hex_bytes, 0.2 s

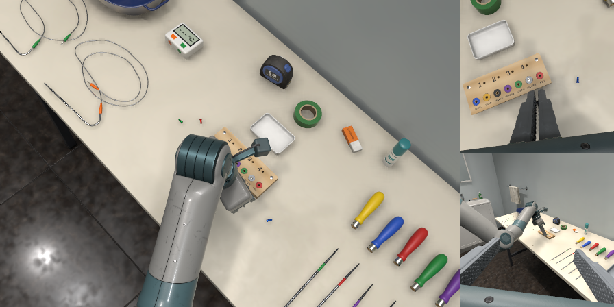R 150 533 -353, -17 27 95, 97 21 11, 128. L 79 891 327, 30 94 19, 50 2 -87, 5. Camera 934, 6 91 41, 100 -7 0

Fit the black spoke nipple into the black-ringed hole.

80080080080080080000086C6C77DF827B947DCF3D
